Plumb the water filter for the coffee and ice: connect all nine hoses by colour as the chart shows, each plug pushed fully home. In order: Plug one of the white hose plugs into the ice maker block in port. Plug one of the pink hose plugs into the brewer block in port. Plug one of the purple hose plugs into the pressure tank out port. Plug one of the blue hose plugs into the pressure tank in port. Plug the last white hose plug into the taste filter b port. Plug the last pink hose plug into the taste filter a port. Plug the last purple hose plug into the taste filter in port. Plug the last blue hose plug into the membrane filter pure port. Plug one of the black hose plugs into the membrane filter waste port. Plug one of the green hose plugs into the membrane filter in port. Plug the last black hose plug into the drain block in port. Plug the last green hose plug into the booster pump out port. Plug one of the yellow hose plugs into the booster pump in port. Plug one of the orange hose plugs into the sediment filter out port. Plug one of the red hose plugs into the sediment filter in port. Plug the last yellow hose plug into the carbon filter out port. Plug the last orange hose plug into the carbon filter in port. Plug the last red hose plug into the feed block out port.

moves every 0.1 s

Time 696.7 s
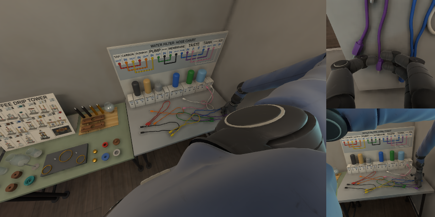C552 R645726402503600500486500599006t500483658i515508659m485514659e660548341 E466552

hold
hold
hold
hold
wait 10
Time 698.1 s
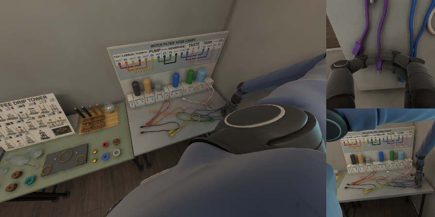C552 R645726402503600500485500599006t500483658i515508660m485514659e660547341 E466552

hold
hold
R499488499500498500500
R497473501499495500500
R495458507498488500500
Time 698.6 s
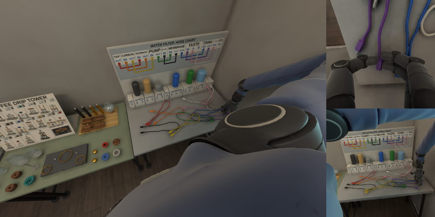C552 R644718403503600500479501598006t500483658i515508660m485514659e661544339 E466552

R491449512497480499500
R490445516496474499500
R489447517495472499500
R489447519496471499500
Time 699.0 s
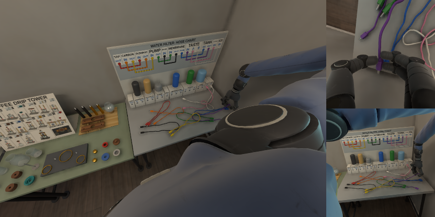C552 R640695411505600497443506582006t500483658i515508660m485514659e663537334 E466552

R487451522497470499500e500500500
R483462528499470499500e497509507
R479475535500470499500
R476489542499470497500
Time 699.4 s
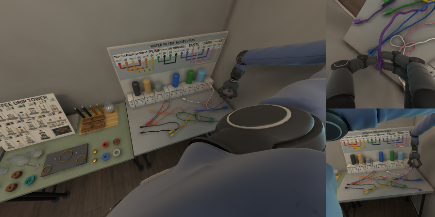C552 R634682422507600499415507553006t500483658i515508660m485514659e662538336 E466552

R474501547498470494500
R474515545497470491500
R475525541496470489500
R476530538498471490500
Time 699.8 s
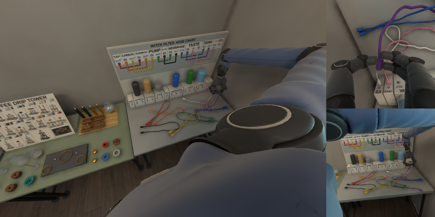C552 R623688442518598500402518508006t500483658i515508660m485515660e651557353 E466552

R478533537500471493500
R480533537502473494500
R481532538503477495500e469530526
R483529539502485495500e465531526
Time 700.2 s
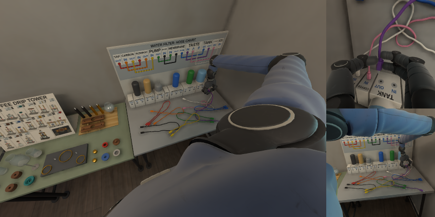C552 R614703460525596508409526469006t500483658i515508660m485515660e638571365 E466552

R485526539503492496500
R489521529503497497500
R493512520502499498500
R497504509
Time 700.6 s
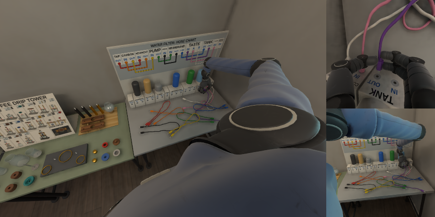C552 R610713473528595512412530463006t500483658i515508660m485515660e626581372 E466552

hold
R500498498
hold
hold
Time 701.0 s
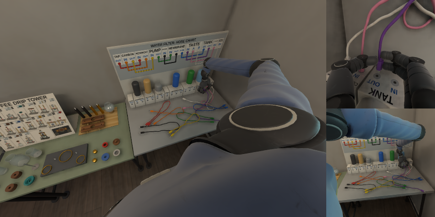C552 R609713475528595513412531463006t500483658i515508660m485515660e625582373 E466552

R500499501502500500500
R500498503
R499497504502501500500
R498498504
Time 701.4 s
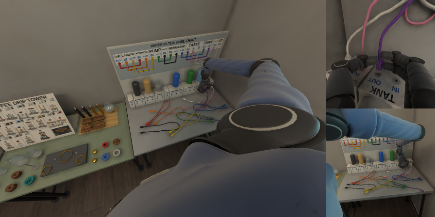C552 R609713476528595515412532465006t500483658i515508660m485515660e625582373 E466552

R498498504501500500500
R498497504
R498498504
R498499504
